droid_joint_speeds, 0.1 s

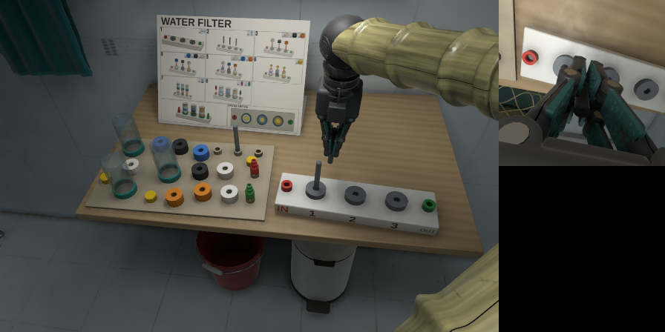R joints 132 37 44 98 -59 -71 34, 772 -237 162, 0 0 -100, 14 -99 0, 5. Torso joints 583. Base. Camera 159 -322 722, 63 29 -72, 36 -93 -6

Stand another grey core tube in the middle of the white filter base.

[0.05, 0.31, -0.18, 0.16, -0.18, 0.06, -0.12, 0.94, 0.008, 0.000, 0.000, 0.00]
